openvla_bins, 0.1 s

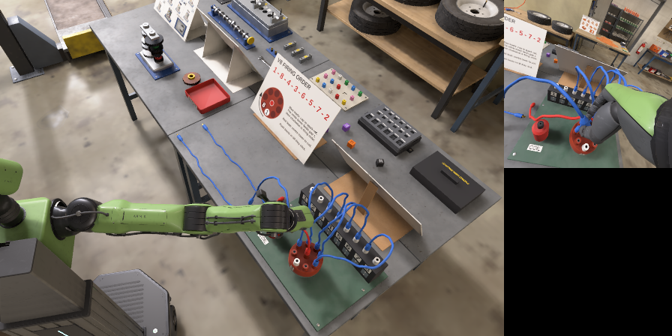R 121 169 1104, -13 45 88, 92 -26 27, 4, tips 16 33 123, 16 59 125, 7 46 62, -11 43 56. Base. Camera 2113, 0 -58 -81

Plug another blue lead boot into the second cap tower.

128 128 128 128 128 128 0 128 128 128 128 128 128 128 128 128 128 128 128 128 128 128
